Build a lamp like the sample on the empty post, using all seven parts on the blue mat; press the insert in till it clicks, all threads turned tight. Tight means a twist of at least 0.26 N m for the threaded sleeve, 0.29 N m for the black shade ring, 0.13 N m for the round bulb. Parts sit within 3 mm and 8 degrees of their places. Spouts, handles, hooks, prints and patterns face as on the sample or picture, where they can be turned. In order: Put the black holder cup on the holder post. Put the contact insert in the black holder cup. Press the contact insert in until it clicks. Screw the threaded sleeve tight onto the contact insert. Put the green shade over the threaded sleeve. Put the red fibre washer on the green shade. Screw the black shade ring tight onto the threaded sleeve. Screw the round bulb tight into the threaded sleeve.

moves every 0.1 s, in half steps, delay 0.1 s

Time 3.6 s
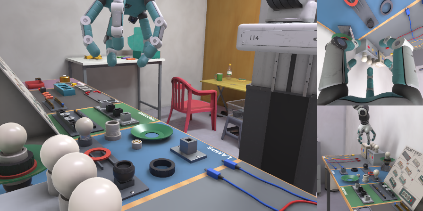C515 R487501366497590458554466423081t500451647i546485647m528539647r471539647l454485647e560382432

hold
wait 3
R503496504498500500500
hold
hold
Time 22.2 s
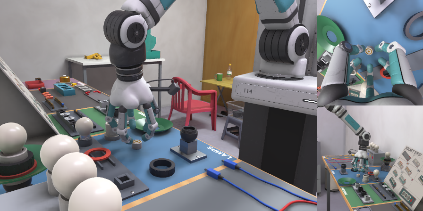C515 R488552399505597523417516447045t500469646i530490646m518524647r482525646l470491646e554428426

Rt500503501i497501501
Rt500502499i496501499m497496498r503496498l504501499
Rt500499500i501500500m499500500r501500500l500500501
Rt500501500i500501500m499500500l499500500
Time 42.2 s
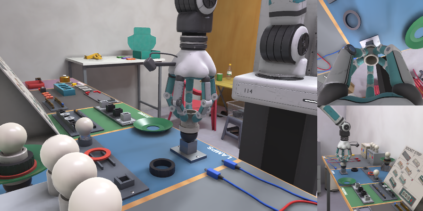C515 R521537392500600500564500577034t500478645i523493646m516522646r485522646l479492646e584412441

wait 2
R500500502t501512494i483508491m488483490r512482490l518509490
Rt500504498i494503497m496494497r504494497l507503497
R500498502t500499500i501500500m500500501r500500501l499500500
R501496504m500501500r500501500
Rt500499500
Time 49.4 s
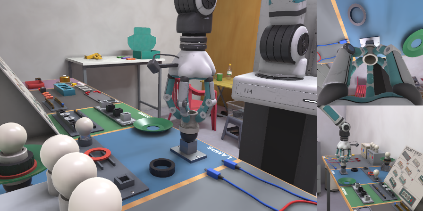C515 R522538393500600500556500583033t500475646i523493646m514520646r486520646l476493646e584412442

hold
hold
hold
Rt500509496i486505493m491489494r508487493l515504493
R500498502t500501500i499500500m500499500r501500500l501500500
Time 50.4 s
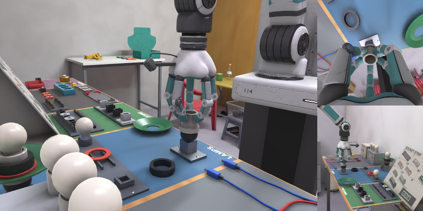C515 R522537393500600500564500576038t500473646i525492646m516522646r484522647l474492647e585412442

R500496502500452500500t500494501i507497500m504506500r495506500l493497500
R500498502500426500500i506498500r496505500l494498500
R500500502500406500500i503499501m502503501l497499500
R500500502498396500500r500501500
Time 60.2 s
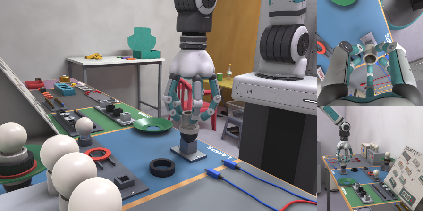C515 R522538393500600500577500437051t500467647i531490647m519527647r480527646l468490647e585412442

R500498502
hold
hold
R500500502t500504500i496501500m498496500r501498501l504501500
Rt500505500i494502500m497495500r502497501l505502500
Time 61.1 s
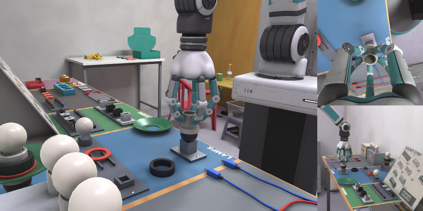C515 R522538393500600500579500438039t500473647i525492647m516521647r483524647l474492647e584412442

R500500502500522500500t500500499i499500499m499499499r504495499l501500499
R500500502500548500500t500505498i493502496m495493496r504495497l507502497
R500502502500576500500t500512494i483506491m489485490r510487492l517505491
R500500502500596500500t500519491i474509485m483478485r514480486l525508486
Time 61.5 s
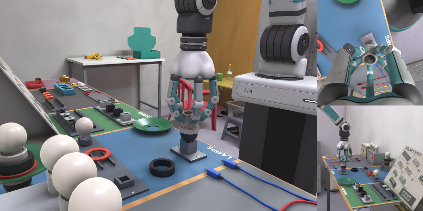C515 R522538393500600500561500421035t500474647i524492647m515520647r485521647l475492647e584412442

R500500502500604500500l525508486
R498498502500606500500t500519490i473509484m482477484r515478485l527508485
R498498502500606502500m482477483
R498500502500606502500
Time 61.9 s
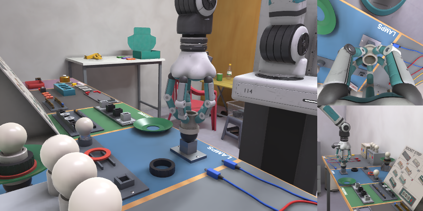C515 R522538393500600500490500401033t500476646i522493646m515519647r485520646l476493646e584412442

R500500502500606500500r516479485l526508484
R500500502500606500500
R500500502500606500500
R500500502500606500500
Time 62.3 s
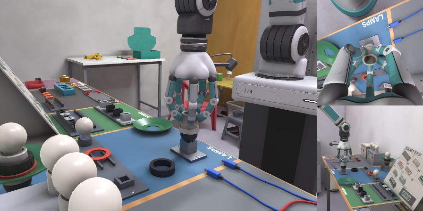C515 R522538393500600500423500437033t500476646i522493646m515519647r485520646l476493646e584412442

R498500502500606500500
R499500504500606500500
R501500504500606500500
R501500504500606502500
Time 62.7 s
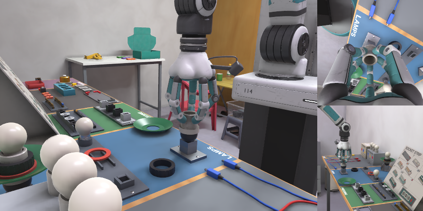C515 R522538393500600500400500510033t500476646i522493646m515519647r485521646l476493646e584412442

R500500502500606502500
R500500502500606500500
R501500504500606500500
R501500504500604500500
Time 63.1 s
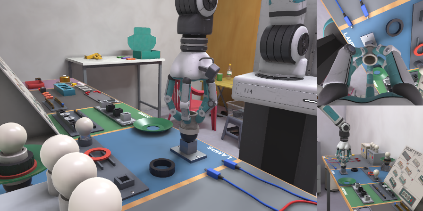C515 R522538393500600500436500577033t500476646i522493646m515519647r485521646l476493646e584412442

R501500504500592500500
R501500504500578500500i474511484m481478484l526506485
R500500502500562500500
R500500502500546500500i474513484m479480484r513477486l527505485
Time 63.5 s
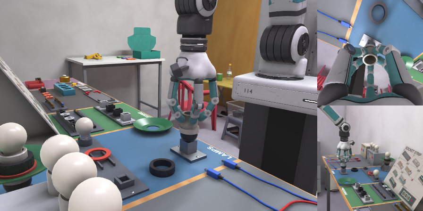C515 R522539393500600500494500600033t500476646i522490647m517518647r488522646l476495646e584412442

R500500502500526500500i475515484m476481484r510476486l527501486
Ri476517484m474483483r507475486l527498486
Ri476519483m473483483r506474486l527496485
hold
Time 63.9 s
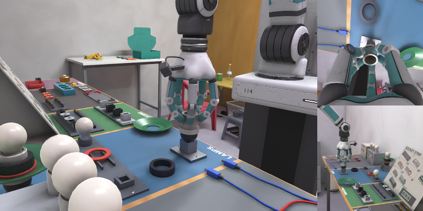C515 R522539393500600500509500600033t500476646i521488647m518517647r490523646l476497646e584412442

Rt500515493i480513488m482484488r508482490l521500490
R501498504t500505498i493506497m493495497r502493497l508499497
R499496504500500498500t500499500i500500501m501500500r500501500l500501500
Ri501500500l499500500
Rm500501500r499500500
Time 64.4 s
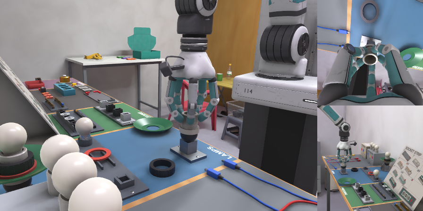C515 R522538393500600500508500600037t500474647i523487648m521517647r490525646l474497647e584412442

R500496502t500500499i501501499r499500499l500499499
Rt500498499i503500499m501503499r498502499l498498499
R500492502t500493499i508500499m502508499r494504499l494495499
R500490502t500490500i512500499m502512499r491506500l491493500
R500486502t500489501i512500500m503512500r489507501l490493501
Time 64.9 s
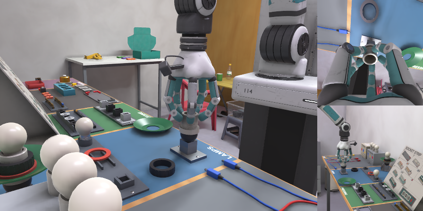C515 R522537393500600500508500600045t500470646i527487646m522522646r486527645l471494646e585412442

R501484504500500502500t500489500i512499500m504511500r490508501l489494501
R498474511497492507500t500489500i511498500m505510500r491509501l489495500
R495468517492484512500t500489500i511498500m506510500r492510500l489495500
R489470528489480516500t500488500i511497500m507510500r492510500l489496500
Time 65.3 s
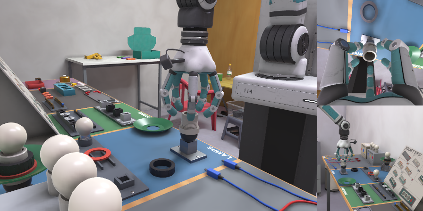C515 R521533394497600498504502600072t500456646i541486646m526535646r474536646l459487646e590410446

R484480537491478520500t500488500i512497500m507510500r493510500l489496500
R483486541493476521500t500488500i512496500m507510500r493509500l488496500
R481492542493476521500t500489500i512496500m507510500r493510500l488496500
R481496544495476521500t500489500i512496500m507510500r493510500l488496500
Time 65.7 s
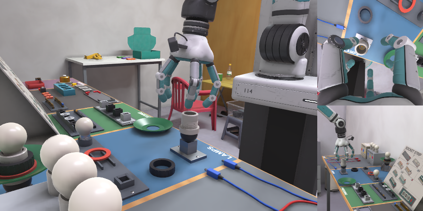C515 R517529401484598490487508599100t500441646i555482646m534547647r466547646l445482647e599409453

R481498544499478520500t500489500i511497500m507510500r493510500l489496500
R481500542501478520500t500489500i511497500m507510500r493510500l489496500
R479502542503478518500t500489500i511497500m507509500r493509500l489496500
R481508542507478515500t500489500i511496500m507509500r493509500l489496500
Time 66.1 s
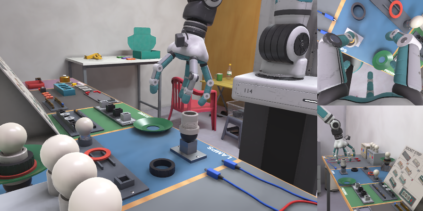C515 R513529410472595485469505595129t500428647i568478647m542558647r458559647l432478647e604409456

R480512540510478512500t500492500i508497500m505507500l492497500
R480516538512478508500i505498500
R480520538513478504500
R482524536514478498500l499500500
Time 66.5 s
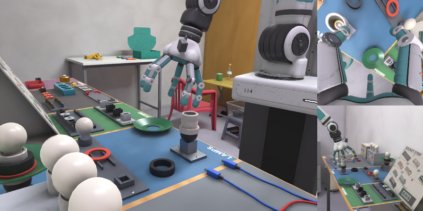C515 R509532418467593487453496588148t500418647i578475647m548566647r452566647l423474647e602409455

R481524534515476495500
R481526532515476491500
R481528532516476487500
R481530532516474485500
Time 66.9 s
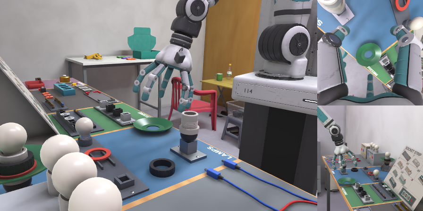C515 R505538425473596491438490578149t500418647i578475647m548567647r452566647l422474647e593410452

R483532529513474484500
R485532529511474482500
R485532529511472482500
R486530527509472480500
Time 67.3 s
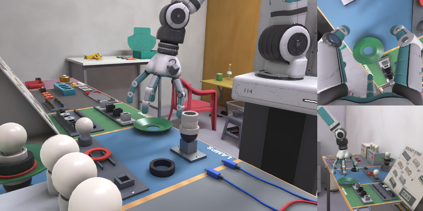C515 R502545432487599497423492563149t500418647i578475647m548567647r452566647l422474647e579412450

R486528523505476483500
R489522518504482487500
R494514511503488491500
R499506506501494496500
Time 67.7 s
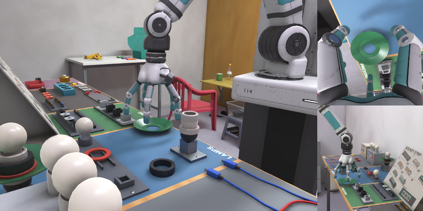C515 R499550436499600500413499549149t500418647i578475647m548567647r452566647l422474647e570415449

hold
hold
hold
hold
R502506500t500502500i498501500m499499500r501499500l501501500
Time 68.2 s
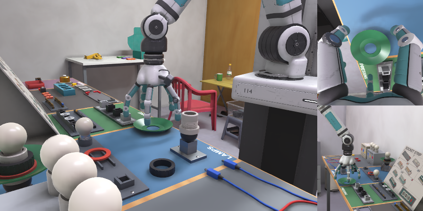C515 R499551437500600500412500548149t500418647i578475647m548567647r452566647l422474647e569415449

R502516500t500506500i495502500m497496500r503496500l504502500
R500528500t500505500
R500534500i495501500m497497500r502496500l504501500
R500530500t500502500i495501500m498497500r502496500l504501500
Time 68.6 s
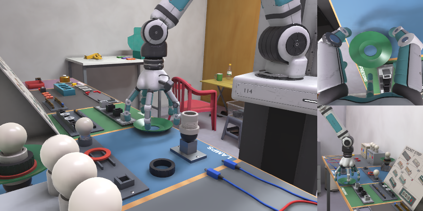C515 R499556436500600500412500548138t500423647i573476647m545563647r455562647l426476647e565417448

R502520500i495501500m498497500r503496500l504501500
R500510502t500502500i495502500m498496500l504501500
Rt500503500i495502500m498496500r503496500l504501500
Rt500503500i495502500m497496500r503496500l504501500
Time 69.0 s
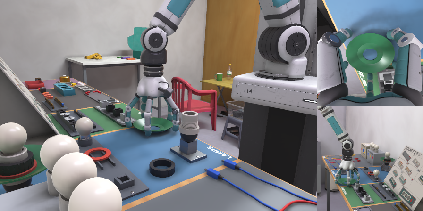C515 R499559437500600500412500548129t500426647i567478647m543558647r458558647l431478647e563418448

R502498500t500503500i495502500m497497500r503496500l504501500
R502498500t500503500i495502500m497497500r503496500l504501500
Rt500504500i495502500m497496500r503496500l504501500
Rt500504500i499500500r500501500l500500499
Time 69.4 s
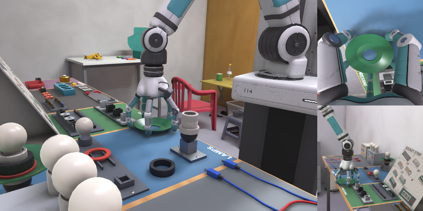C515 R499559436500600500412500548122t500430647i564479646m540555647r460555647l434478647e563418448

Rt500504500i500500501m497496500r500501500l499500500
Rt500500501i498501500m499499500r501498500l502501500
Rt500505500i489504500m495493500r507490500l511504501
R502496502t500511500i482506499m490486499r512483499l518506500
R502482500t500515500i478507499m487482499r514481499l522507500
R503462495499496504500t500514500
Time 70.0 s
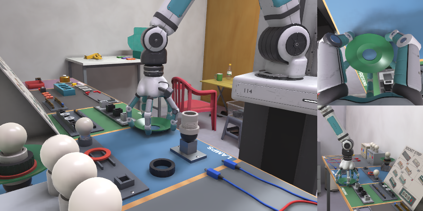C515 R499558436500600500412500548117t500432647i563480647m538552646r461553646l435479647e564418448

R515440479497480521500m488484499l520507499
R528424461494462538500r512484499
R537414445496450545500m489484499
R538412439498444545500
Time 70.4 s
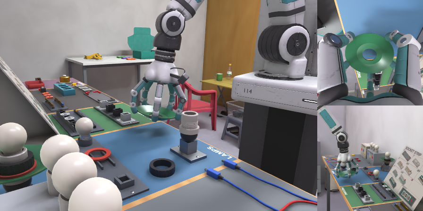C515 R503543428478597495405480526116t500432647i563480647m538552647r461553646l436479647e587411451

R540416434501440532500
R539422429505440515500
R541438418513436496500
R543458409521434480500
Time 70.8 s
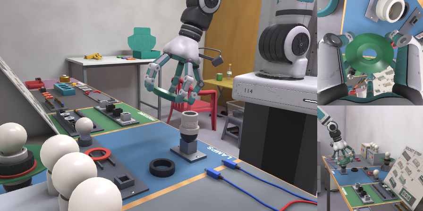C515 R512527413469594486408467481116t500432647i563480647m538552647r462553646l436479647e606410457

R543486405527434467500
R539510408530436462500i478505498l520506499
R529522432523450468500
R518524460515470479500
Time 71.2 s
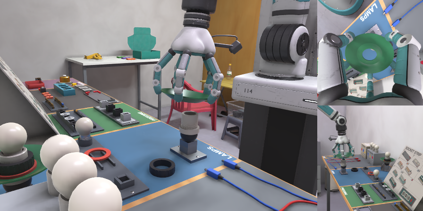C515 R521527395495600497421494438116t500432647i563479646m538552647r462553646l436479647e593410448

R509514484506486489500
hold
R500500502
hold
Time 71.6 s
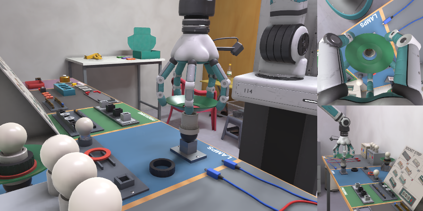C515 R522529393500600500425500433116t500432647i563479646m538552647r462553646l436479647e589411445

hold
hold
R498506500502500498500
R496514501504500497500
R496516501
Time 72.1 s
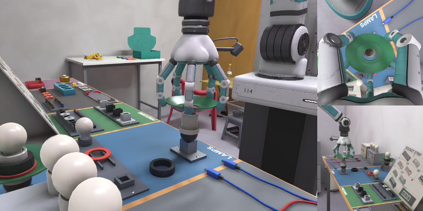C515 R522530392501600501425501434116t500432647i563479646m538552647r462553646l436479647e587411444

R500514502
R500514502
R500518502
R500524502
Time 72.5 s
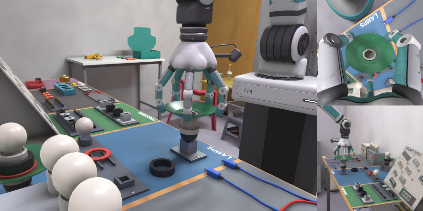C515 R522534392501600502425502434116t500432647i563479646m538552647r462553646l436479647e585412442

R500530502
R500528502
R501522504
R501510504
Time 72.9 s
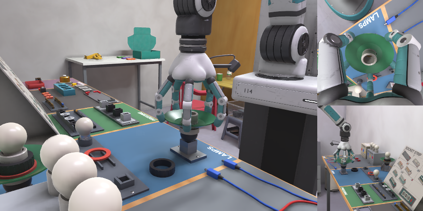C515 R522540392501600502425502434116t500432647i563479646m538552647r462553646l436479647e582413440

R500502502
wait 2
Rt500507500i489503500m494492500r506491500l510503500
Rt500499500i500500501m500500501r500500501l500500501
R500496502i501500500m500501500r500501500l499500500
Rr500501500
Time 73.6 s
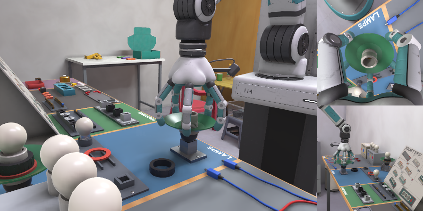C515 R522541392501600502425502434119t500430647i564479647m539553647r461554647l434478647e582413440

Rt500499500m500500499l499500500
Ri501500500m501500500r499501500
R500496502t500495500i504498500m503504500r497504500l496498500
R500492502t500495500i507498500m506508500r495506500l495498500
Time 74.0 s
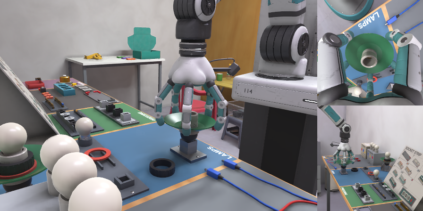C515 R522541392501600502425502434123t500428647i566479647m540554647r460556647l432478647e582413440

R500484502t500497500i505498500m504506500r496504500l496499500
R500480502m502503500r498502500l499500500
R500486502t500501500
hold
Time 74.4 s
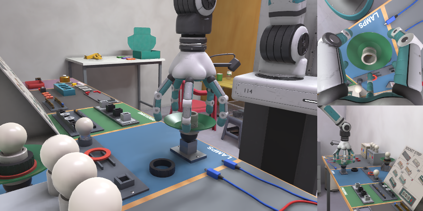C515 R522538392501600501425502434133t500426647i570477647m544560647r456560647l429477647e584412441

R500498502
hold
R500496502t500502500i499501500m499499500r501499500l501500500
R496484503498498502500t500505500i495502500m497496500r503496500l504502500
R488468500493494509500t500508500i492503500m495493500r505494500l508503500
R469446499485484521500t500510500i490503500m494491500r506492500l510503500
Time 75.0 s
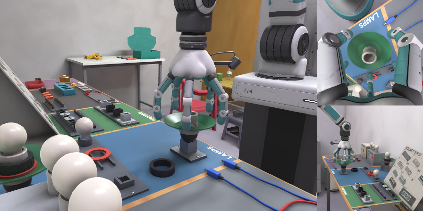C515 R521536392500600501426500433127t500429647i568478647m542558647r458558647l431478647e586411443

R449432497479474534500t500508500i489504500m493491500r507491500l511503500
R430432496479470542500t500506500i489504500m493491500r507491500l511503500
R417446492481470546500t500504500i489504500m493490500r507491500l511504500
R407478489487470543500t500505500i495501500m497496500r503496500l505502500
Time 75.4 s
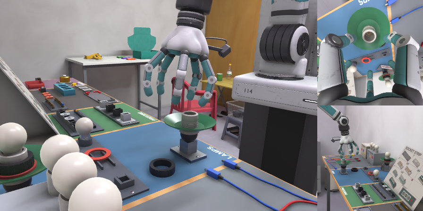C515 R508522390476596484443473422103t500439647i556482647m534547647r465548647l444481647e595410450

R405512488496470535500t500506500i495501500m497496500r503496500l505502500
R407544487509470517500t500508500i497501500m498497500r502497500l504501500
R412564486520470499500t500504500i497501500r502497500
R421574487528468483500t500501500i499500500m500499500r500499500l501500500
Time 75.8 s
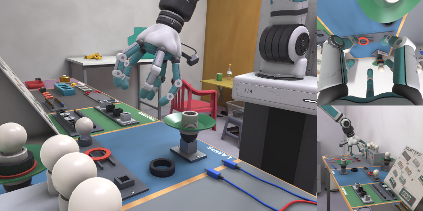C515 R488526387463590478468465412090t500446647i550484647m531542647r469543647l450484647e580413442

R429576490530468475500t500504499i493502499m496494499r504494499l507502499
R436572491529468469500t500502500i499500500m499500500r501499500l501500500
R441570490527470467500t500506499i493502499m495494499r505494499l507503499
R452558494520474472500t500500501i502499500m501502500r499502500l498499500
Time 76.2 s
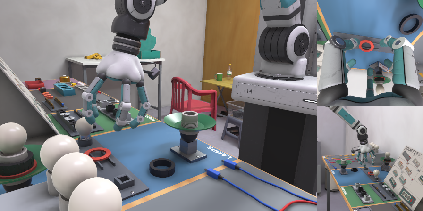C515 R473542385486599492487490401083t500449646i546485646m529539646r471540646l454485646e554427429

R467540497513482480500
R484518499506490489500t500498500
R496506499
hold
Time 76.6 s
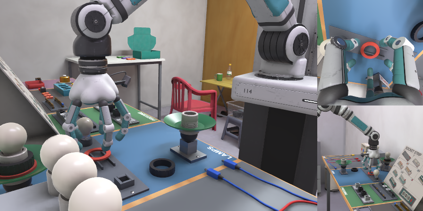C515 R467550384500600500498500400085t500449647i547484646m529540646r471541646l453484646e545435425

Rl499500500
Rl500501500
R500504500t500504500i497502500m498497500r502497500l503502500
R500512502t500505500i496502500m497496500r503496500l504502500
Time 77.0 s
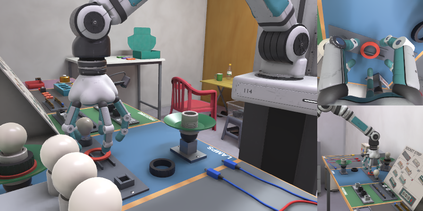C515 R468551384500600500498500400085t500449646i547484646m529540646r471541646l453485646e545436425

R500522502l505501500
R500530502t500505500i496501500m498496500r503496500l505501500
R502530500t500505500i496501500m498496500r503496500l504501500
R502524502t500505500i496501500m498496500r503496500l504501500
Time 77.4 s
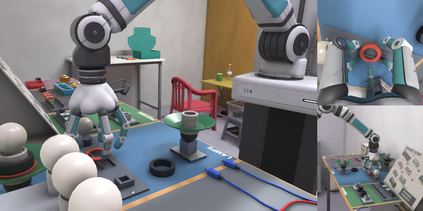C515 R467557384500600500498500400073t500456646i543486646m526536646r474536646l458486646e543438424

R500512502t500505500i496501500m497497500r503496500l504501500
R500504502t500504500i496501500m497497500r502496500l504501500
Rt500504500i496501500m497497500r502496500l504502500
Rt500504500i496501500m498497500r502496500l504502500
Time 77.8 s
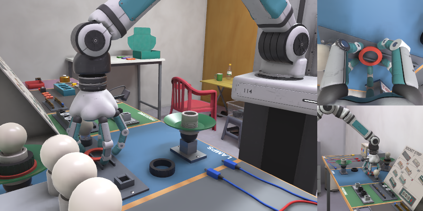C515 R467559384500600500498500400062t500461646i538487646m523532646r477532646l462488646e542439424

Rt500504500i496501500m498497500r503497500l504502500
Rt500499500i496502500m498497500r503497500l504501500
Rt500499500i501500500m500501500r500501500l501500500
Rt500506498i494502498m496494498r504494498l506502498
Rt500512496i487504495m492489495r508488495l513504495
Rt500515495i481506493m488484493r512484493l518506493
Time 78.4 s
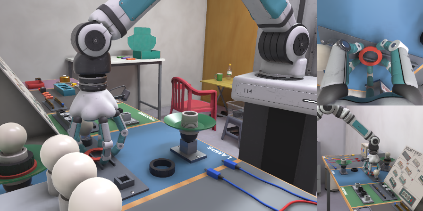C515 R467559384500600500498500400058t500463646i536488646m522530646r478530646l465489646e542439424

Rm489485493
R502488502i483506494r511485493
R502474502
R515454504495494509500i484506494l518504493
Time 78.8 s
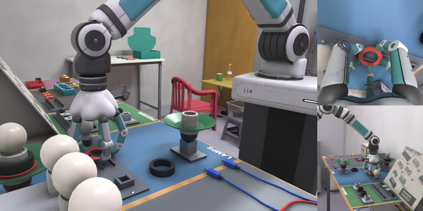C515 R468557384500600500498500400056t500464646i534489646m521529646r479529646l466490646e543438424

R534438506490486524500
R551428512485480533500
R561426512484476537500
R565430513484474537500
